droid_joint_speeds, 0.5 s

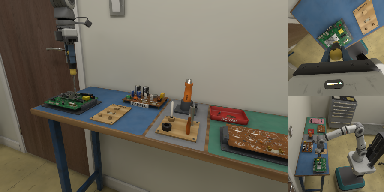R joints -3 21 91 0 67 -140, 598 30 201, 1 -1 -100, -59 -80 0, 33. Torso joints 402. Base. Camera 11 -457 294, 91 26 -33, 28 -96 2

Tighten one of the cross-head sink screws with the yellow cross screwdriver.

[0.01, 0.01, -0.01, 0.00, 0.01, 2.18, 0.78, 0.000, 0.000, 0.000, 0.000]
